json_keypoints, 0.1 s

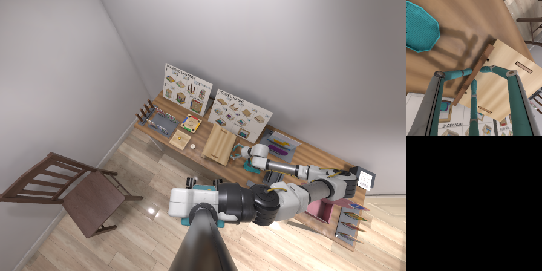R 351 -212 68, 17 37 -91, 29 87 40, 25, tips 0 -12 201, 19 10 199, -20 10 200. Base. Camera 29 -8 1234, 36 3 -93, 6 -100 -1
{"arm": {"points": [330.4, -256.2, 177.4, 344.8, -231.6, 58.7, 357.8, -192.9, 76.7], "thumb": [0.0, -12.4, 200.6], "index": [19.2, 10.1, 199.3], "middle": [-19.6, 10.1, 199.6]}, "base": [0.0, 0.0, 0.000]}

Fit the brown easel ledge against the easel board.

{"arm": {"points": [349.8, -243.3, 177.5, 362.4, -208.1, 62.6, 371.0, -182.7, 75.1], "thumb": [0.0, -4.9, 198.1], "index": [18.4, 3.6, 198.4], "middle": [-20.3, 4.7, 198.7]}, "base": [0.2, -0.1, 0.000]}
